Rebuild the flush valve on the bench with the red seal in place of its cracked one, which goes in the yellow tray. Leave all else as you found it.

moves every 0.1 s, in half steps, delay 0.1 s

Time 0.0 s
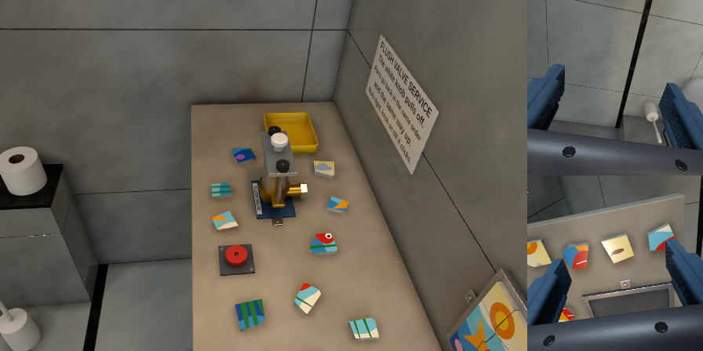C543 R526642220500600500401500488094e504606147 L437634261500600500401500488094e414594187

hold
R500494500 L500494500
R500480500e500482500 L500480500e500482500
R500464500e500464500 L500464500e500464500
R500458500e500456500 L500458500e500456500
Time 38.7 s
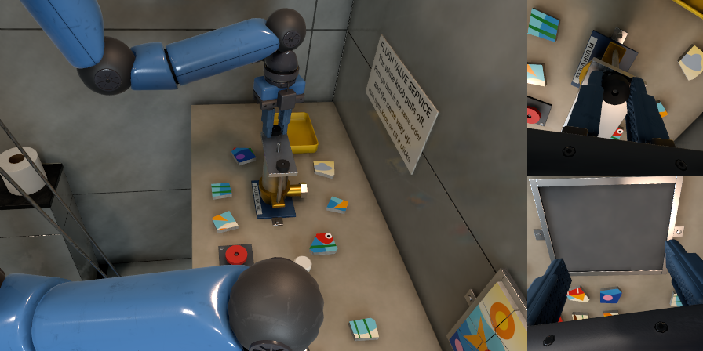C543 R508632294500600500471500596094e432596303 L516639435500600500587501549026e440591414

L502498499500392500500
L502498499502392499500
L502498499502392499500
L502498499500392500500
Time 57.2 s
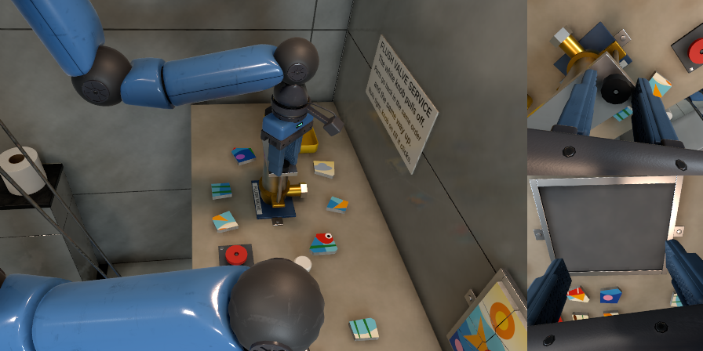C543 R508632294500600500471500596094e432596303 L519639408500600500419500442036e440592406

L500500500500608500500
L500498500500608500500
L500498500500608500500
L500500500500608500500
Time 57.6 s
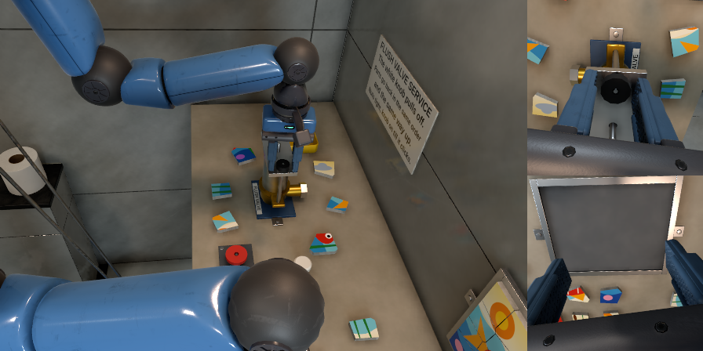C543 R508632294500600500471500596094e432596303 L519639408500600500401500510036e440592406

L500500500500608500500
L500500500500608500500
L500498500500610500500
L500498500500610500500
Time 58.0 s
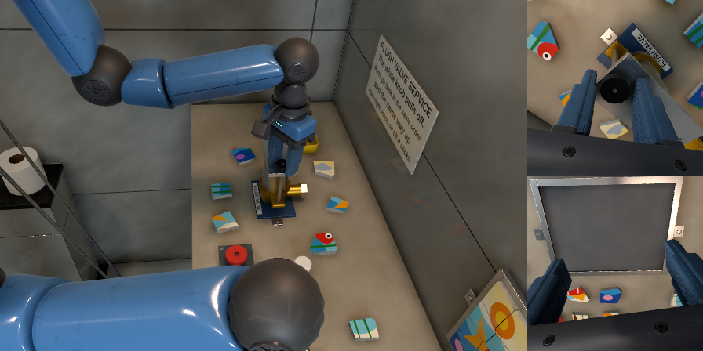C543 R508632294500600500471500596094e432596303 L519639408500600500441500580036e440591406

L500500500500608500500
L499500498500608500500
L499500498500608500500
L500500500500608500500
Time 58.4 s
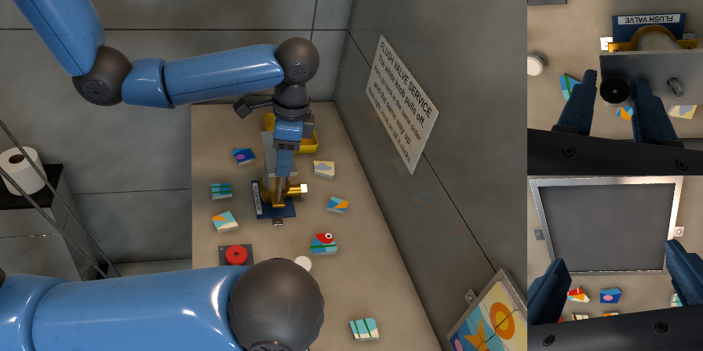C543 R508632294500600500471500596094e432596303 L519639408500600500520500598036e440591406

L500500500500608500500
L500498500500608500500
L498498501500608500500
L500500500500608500500
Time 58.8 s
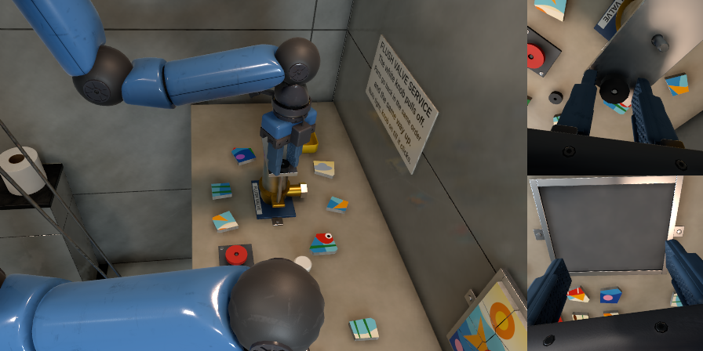C543 R508632294500600500471500596094e432596303 L519639408499600500590501543036e441591406

L500500500500608500500
L500498500499610498500
L500498500499608498500
L500500500500608500500
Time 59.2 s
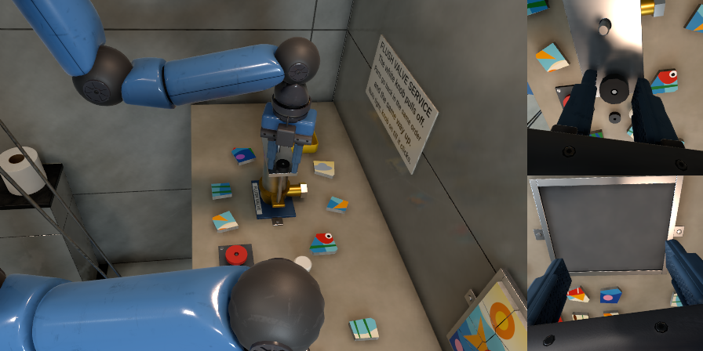C543 R508632294500600500471500596094e432596303 L519639408500600500592500462036e440591406

L500500500500608500500
L500500500500604500500
L498500501500586500500
L500500500500562500479
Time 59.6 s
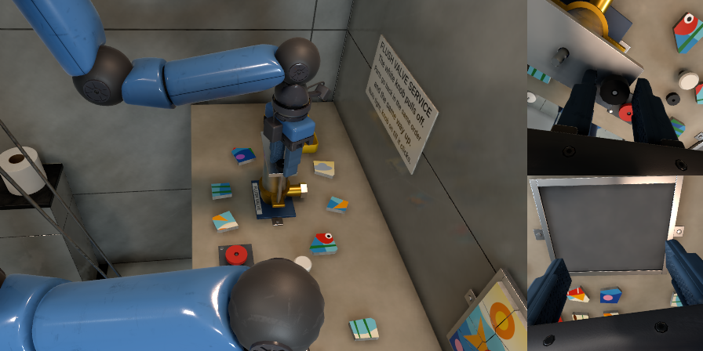C543 R508632294500600500471500596094e432596303 L519639408499600500547500412036e441591406

L500500500500538500500
hold
L500498500500484500500
L500498500500454500500
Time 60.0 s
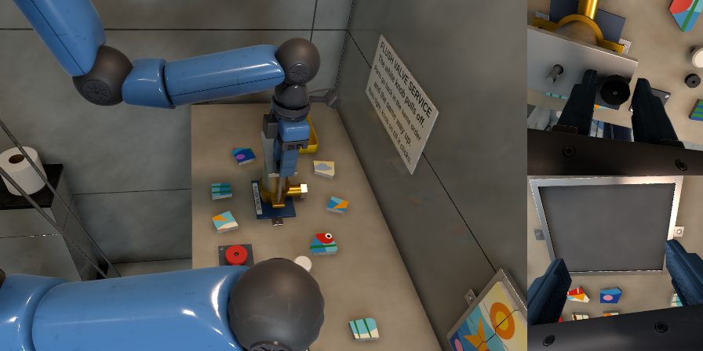C543 R508632294500600500471500596094e432596303 L519640408499600500527500404032e441591406

L500498500500424500500
L500498500500402500500
L500498500502394499500
L500498500502392499500
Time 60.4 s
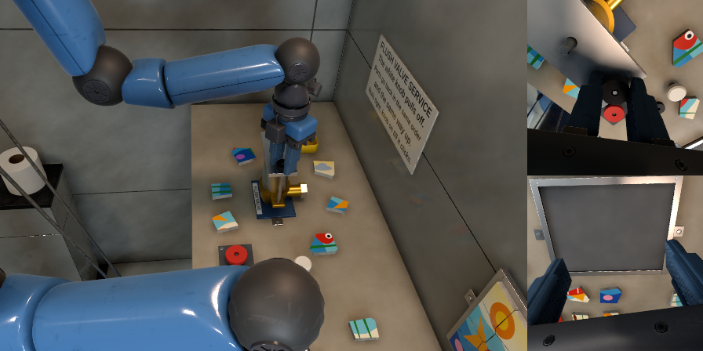C543 R508632294500600500471500596094e432596303 L519639408500600500584500445026e440591406

L500498500500392500500
L500498500500392500500
L500498500500390500500
L500498500500390500500
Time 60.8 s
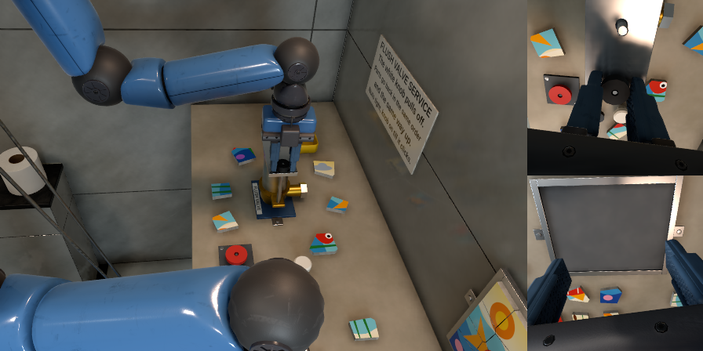C543 R508632294500600500471500596094e432596303 L519639408500600500597500525026e440592406

L500498500500392500500
L502498499500392500500
L502498499500392500500
L502498499500392500500
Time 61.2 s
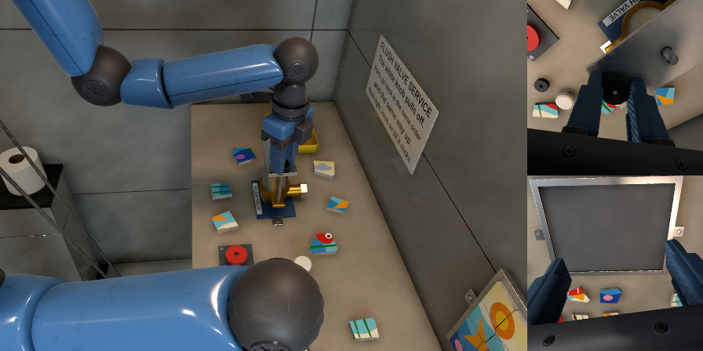C543 R508632294500600500471500596094e432596303 L519639408500600500556500583026e440592406

L502498499500392500500
L503498501500392500500
L503498501500390500500
L503498501500390500500
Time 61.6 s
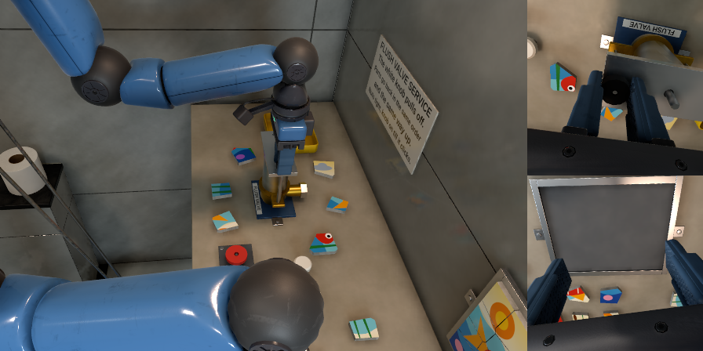C543 R508632294500600500471500596094e432596303 L519639407500600500466500594026e440592406

L503498501500392500500
L501498502500392500500
L501498502500392500500
L501498502500392500500
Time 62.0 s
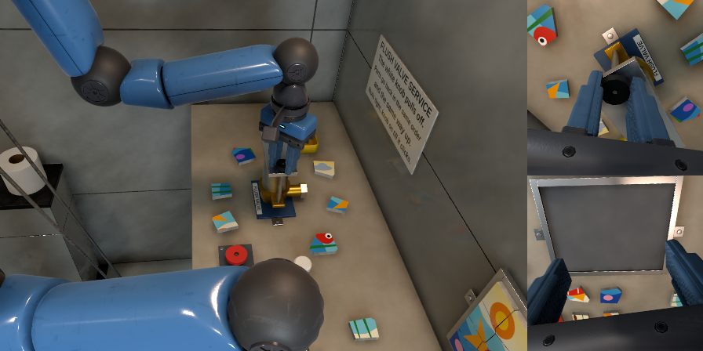C543 R508632294500600500471500596094e432596303 L519639407500600500408500539026e440592406

L501498502500392500500
L501498502500392500500
L501498502500390500500
L501498502500390500500
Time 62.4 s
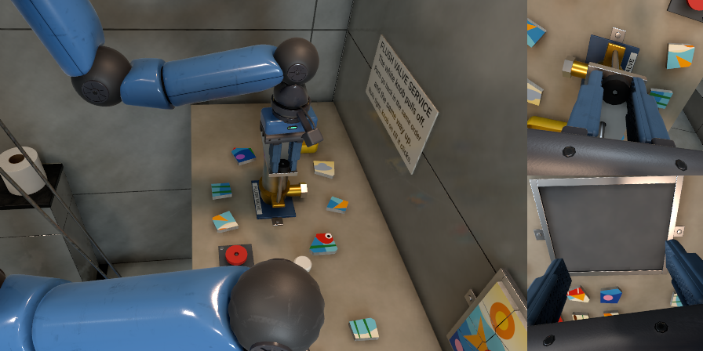C543 R508632294500600500471500596094e432596303 L519639407500600500409500458026e440592406

L501498502500392500500
L501498502500396500500
L501498502500414500500
L499498503500438500510
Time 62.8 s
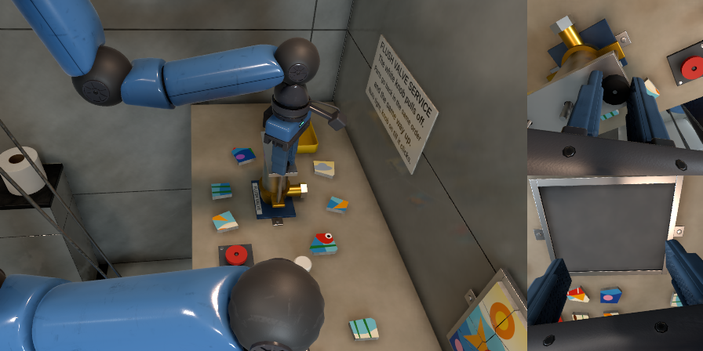C543 R508632294500600500471500596094e432596303 L519639407500600500457500410026e440591406

L498498501500462500500
L498498501500480500500
hold
hold
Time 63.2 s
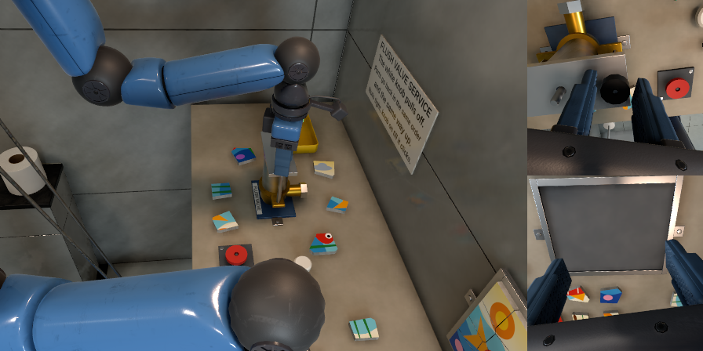C543 R508632294500600500471500596094e432596303 L519639408500600500481500402036e440591406

L500500500
hold
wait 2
L500500500500522500500
L500500500500550500500
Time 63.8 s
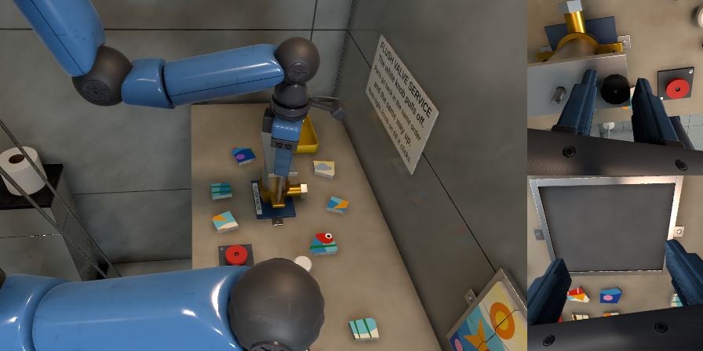C543 R508632294500600500471500596094e432596303 L519639408500600500481500402036e440591406

L500500500500576500500
L500498500500598500500
L500498500498606501500
L500500500498608501500
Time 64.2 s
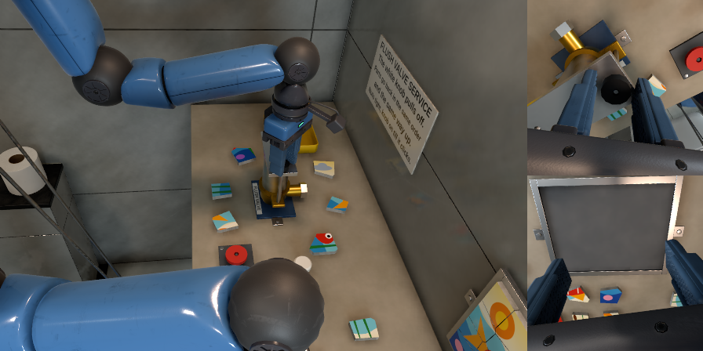C543 R508632294500600500471500596094e432596303 L520639408500600500425500434036e441591406

L498500501500608500500
L498500501500608500500
L500500500500608500500
L500498500500608500500
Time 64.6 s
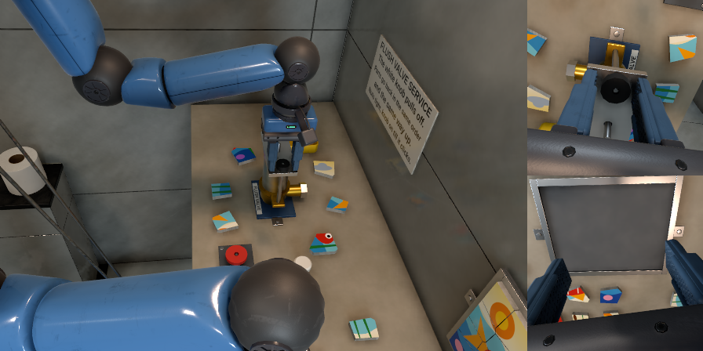C543 R508632294500600500471500596094e432596303 L519639408500600500400500500036e440591406

L499498498500608500500
L499500498500608500500
L500500500500610500500
L500500500500610500500
